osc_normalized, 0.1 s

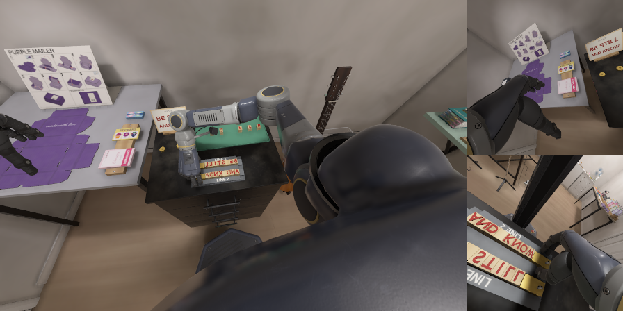R 405 -52 857, 0 0 -100, -92 38 0, 35, tips 14 22 124, 24 71 125, 6 72 125, -10 40 60, -22 40 55. L 511 265 1141, 0 0 -100, -100 0 0, 96, tips 15 12 123, 21 -106 124, 4 -106 125, -13 -107 122, -28 -104 102. Base. Head -31 57. Camera 94 -34 1443, 47 -28 -84, -51 -86 0

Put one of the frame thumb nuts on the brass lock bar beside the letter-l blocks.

[0.002, 0.000, 0.014, 0.000, 0.000, 0.000, 0.27, 0.000, 0.000, 0.000, 0.000, 0.000, 0.000, 0.000, 0.000, 0.000, 0.000, 0.000, 0.000, 0.000, 0.000, 0.000, 0.000, 0.000, 0.000, 0.000, 0.000, 0.000, -1.00, 0.000, 0.000, 0.000, 0.000, 0.000, 0.000, 0.000, 0.000, 0.000, 0.000, 0.000, 0.000, 0.000, 0.000, 0.000, 0.000, 0.000, 0.000, 0.000, 0.000]
